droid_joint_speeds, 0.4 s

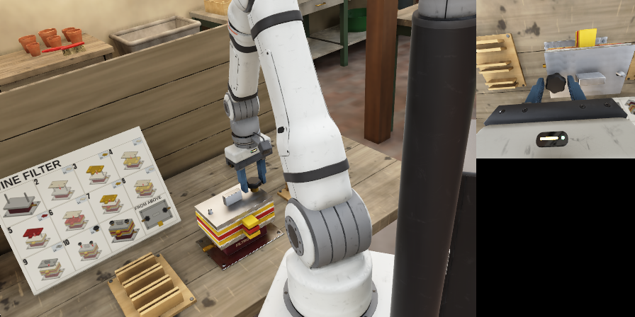R joints 49 21 128 0 31 164, 322 -301 150, -1 0 -100, 55 84 0, 47. Torso joints 565. Base. Camera -66 512 771, 39 -76 -52, -91 -38 -14

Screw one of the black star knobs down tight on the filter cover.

[0.00, 0.00, 0.00, 0.01, 0.00, -1.26, 0.58, 0.000, 0.000, 0.000, 0.000]
